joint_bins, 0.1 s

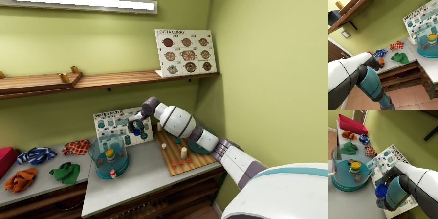R joints 48 40 -31 100 51 -75 4, 736 -234 216, 1 0 -100, 88 47 0, 42, tips 21 25 153, 34 88 154, 9 88 154. L joints 22 64 -8 129 49 -81 38, 550 371 286, 0 0 -100, -100 0 0, 119, tips 21 13 152, 30 -130 154, 6 -130 154. Torso joints 558. Base. Head -33 31. Camera 118 -50 762, 72 -47 -52, -55 -84 0

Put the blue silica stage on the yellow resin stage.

132 120 123 130 118 122 140 59 128 128 128 128 128 128 128 128 128 128 128 128 128 128 128 128 255 128 128 128 128 128 128 128 128 128 128 128 128 128 128 128
